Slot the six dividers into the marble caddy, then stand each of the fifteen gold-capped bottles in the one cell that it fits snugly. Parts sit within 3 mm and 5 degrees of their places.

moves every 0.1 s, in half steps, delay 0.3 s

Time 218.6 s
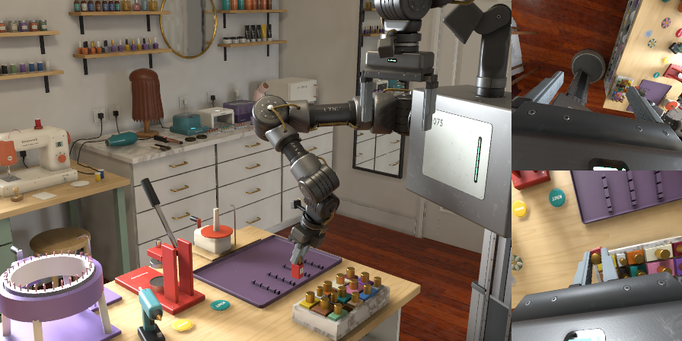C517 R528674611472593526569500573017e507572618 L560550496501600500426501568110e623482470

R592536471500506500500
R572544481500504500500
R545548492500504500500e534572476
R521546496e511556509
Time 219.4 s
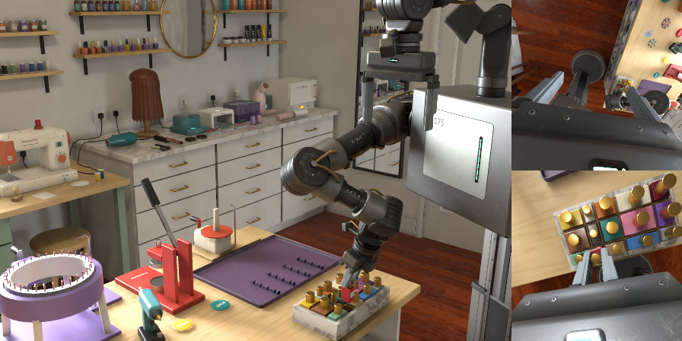C517 R560687600474592528573500569017e526595571 L561550496500600500426500568110e622482469

hold
R500508500
R499516502
R500520503
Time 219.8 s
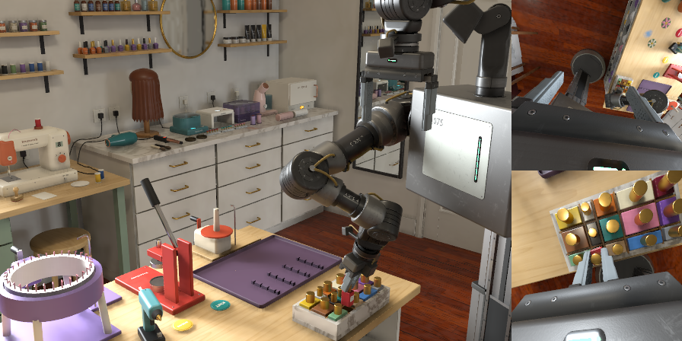C517 R560689600474592528573500569017e526597572 L561550496501600500426500568110e622482469

R500518500
R501514498
R501510498
hold
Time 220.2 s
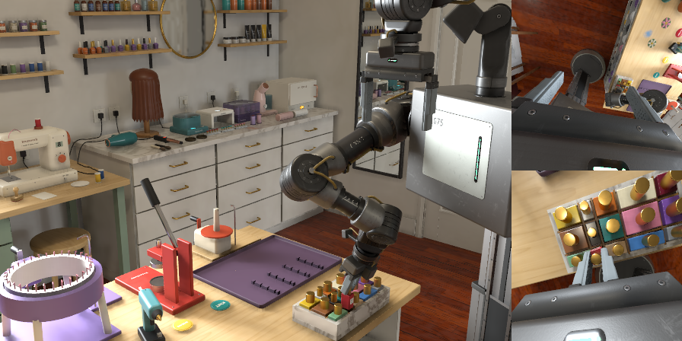C517 R560691600474592528573500569017e526599573 L560550496501600500426500568110e622482469

hold
hold
R500510503500502500500e496512515
R500520503e495520522
